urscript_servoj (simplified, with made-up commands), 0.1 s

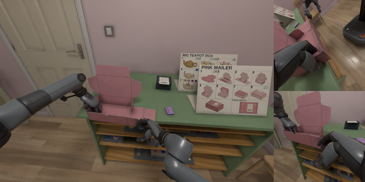R joints 2 42 -41 131 1 -42 82, 485 -24 834, 21 68 -70, 97 -6 24, 55, tips 17 11 124, 27 83 125, 6 82 124, -16 83 121. L joints 66 55 -60 68 109 -80 -75, 636 253 819, 3 15 -99, 13 98 15, 4, tips 13 -36 122, 24 -55 123, 6 -58 122, -14 -59 120. Torso joints 549. Base. Camera 136 -4 1322, 82 -2 -57, -3 -100 0
right: servoj([0.0408, 0.7307, -0.7226, 2.2950, 0.0199, -0.7248, 1.4251])
right: rq_move(110)
right: set_thumb([0.017, 0.011, 0.124])
right: set_index([0.027, 0.083, 0.125])
right: set_middle([0.006, 0.082, 0.124])
right: set_ring([-0.016, 0.083, 0.121])
left: servoj([1.1439, 0.9513, -1.0423, 1.1915, 1.9073, -1.4012, -1.3086])
left: rq_move(245)
left: set_thumb([0.013, -0.036, 0.122])
left: set_index([0.024, -0.055, 0.123])
left: set_middle([0.006, -0.058, 0.122])
left: set_ring([-0.014, -0.059, 0.120])
set_torso([0.549])
set_base([0.000, 0.000, 0.0000])

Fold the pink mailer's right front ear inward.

right: servoj([0.0462, 0.7310, -0.7229, 2.2912, 0.0251, -0.7255, 1.4248])
right: rq_move(109)
right: set_ring([-0.015, 0.082, 0.121])
left: servoj([1.1379, 0.9421, -1.0480, 1.1793, 1.9032, -1.3971, -1.3176])
left: rq_move(255)
left: set_thumb([0.019, -0.063, 0.110])
left: set_index([0.023, -0.042, 0.118])
left: set_middle([0.006, -0.054, 0.121])
left: set_ring([-0.014, -0.056, 0.119])
set_base([0.000, 0.000, -0.0004])
